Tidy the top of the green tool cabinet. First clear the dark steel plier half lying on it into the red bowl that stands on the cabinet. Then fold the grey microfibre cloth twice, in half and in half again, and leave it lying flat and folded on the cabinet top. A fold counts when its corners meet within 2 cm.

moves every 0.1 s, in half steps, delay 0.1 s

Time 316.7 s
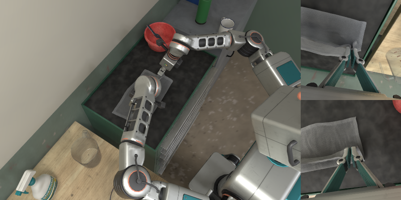C560 R513752435475596514551500586004e613707443 L482752382478597512450499414003e488691289

R414572552496502491500 L411572551495500489500
R430572544497500493500 L427570542494500492500
R444564536497500495500 L443562534495502494500
R463546524 L462544523
R478530515 L477530513499500498500
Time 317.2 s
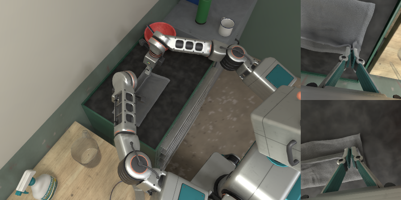C560 R498764445481598510551501586004e594713427 L466765391486599508449500414003e489701302

R490518507502500499500 L490516507
hold
hold
hold
hold
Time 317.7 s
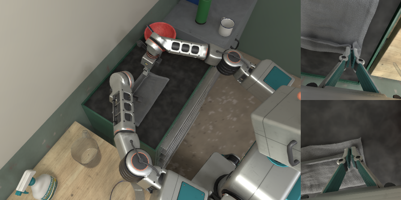C560 R496767446482598511551500586004e589715423 L464767392486599508449500414003e490704304

R500500500500500500526 L500500500500500500527
hold
hold
hold
hold
hold
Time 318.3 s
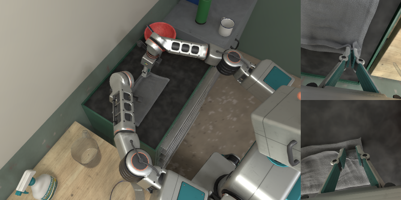C560 R496767446482598511551500586030e589715423 L464767392486599508449500414003e489704304

hold
hold
R498500501
R494498505501500502500 L493498503501500502500
R486494509502500504500 L486494509502500504500
